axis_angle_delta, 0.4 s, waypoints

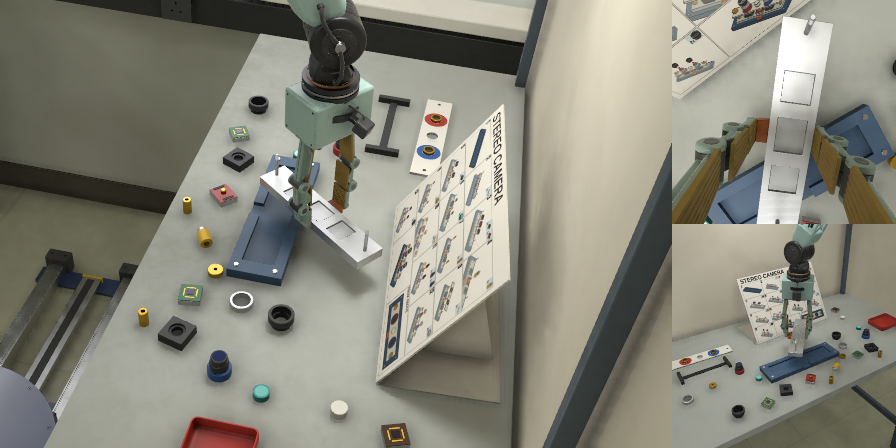R 729 275 893, 1 1 -100, -63 -77 -2, 71. Base. Camera 889 -829 1851, -9 74 -67, 98 19 8

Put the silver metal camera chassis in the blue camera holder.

position: -1.5 0.6 0.4; rotation: 0.00 -0.01 1.00 17.4; gripper: 6.2
base: 0.0 0.0 0.0
